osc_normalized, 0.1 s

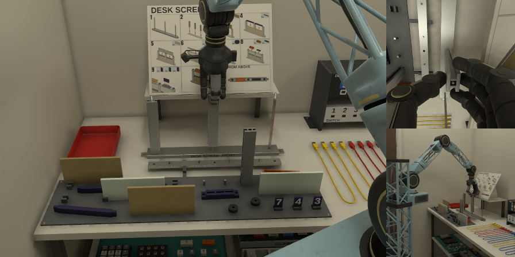R 831 -108 225, 8 -4 -100, 90 -42 9, 17, tips 0 -18 176, 30 11 176, 0 22 179, -30 11 176. Base. Camera -116 449 761, 76 -39 -52, -46 -89 -1

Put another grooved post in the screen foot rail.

[-0.002, -0.001, -0.032, 0.000, 0.000, 0.000, 0.98, 0.000, 0.000, 0.000, 0.000, 0.000, 0.000, 0.000, 0.000, 0.000, 0.000, 0.000, 0.000, 0.000, 0.000, 0.000]
